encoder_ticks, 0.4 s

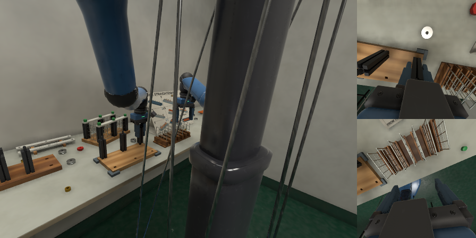R joints 10 -3 112 0 -109 -10, 406 -271 164, 0 0 -100, 0 -100 0, 94. L joints -32 20 67 -1 -87 47, 484 -35 81, 1 1 -100, 26 -97 0, 28. Torso joints 820. Base. Camera -306 280 439, 77 -56 -30, -57 -82 7
2158,2013,3321,2048,810,1938,94,1682,2276,2813,2042,1055,2584,28,820,0,0,2048

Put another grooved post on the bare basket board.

2158,2013,3321,2048,810,1938,94,1683,2279,2787,2042,1080,2583,0,820,0,0,2048
